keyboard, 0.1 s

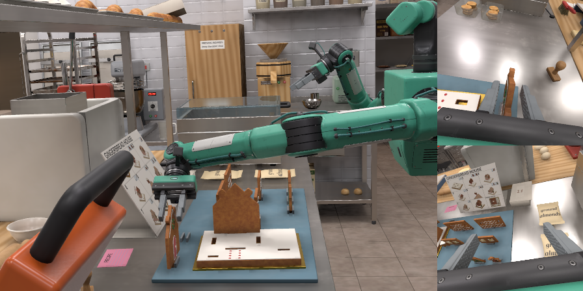R 284 199 2150, -84 53 -12, -6 13 99, 110. L -144 438 1372, -9 54 -84, -99 0 11, 36. Base. Camera 582, -1 19 98, 100 5 0

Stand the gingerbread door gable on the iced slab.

L> x36
